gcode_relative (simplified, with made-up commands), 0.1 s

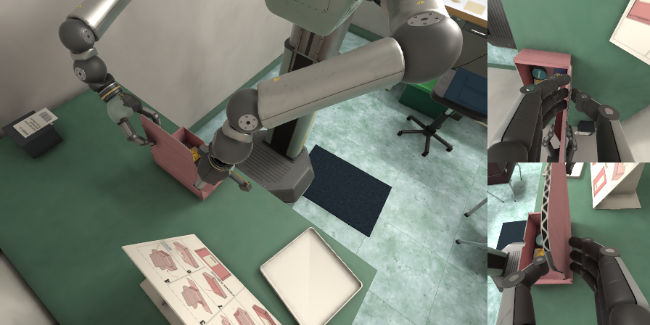R 636 -115 947, -4 73 -68, 100 4 -3, 22, tips 0 -30 145, 23 9 146, 0 9 146, -23 7 147. L 631 99 957, 1 -34 -94, 100 5 -1, 0, tips 0 9 144, 23 -6 146, 0 -7 146, -23 -7 146. Base. Camera 867 364 1577, -46 -30 -84, -63 78 7

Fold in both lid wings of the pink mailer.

T1 G91 G1 X0.0 Y0.0 Z0.0 A0.0 B0.0 C0.0 S17.7
T1 M100 (index) 0.0 -1.4 0.0
T1 M100 (middle) 0.0 -1.1 0.0
T2 G91 G1 X0.0 Y0.0 Z0.0 A0.0 B0.0 C0.0 S0.6
